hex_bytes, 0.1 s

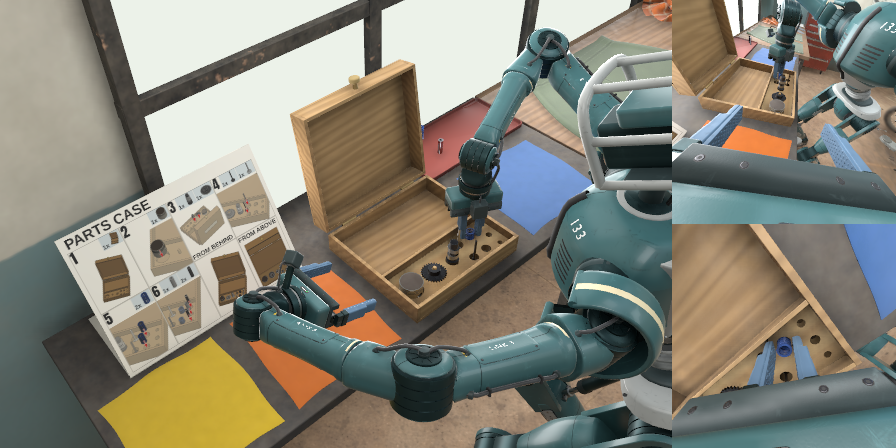R 243 1064 1069, 1 100 0, 98 -1 20, 25. L -26 926 801, 71 37 60, 65 0 -76, 110. Base. Camera 1907, -3 69 72, 100 5 0

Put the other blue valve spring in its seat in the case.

7FF802789800800800C62800800800800800800000800800800
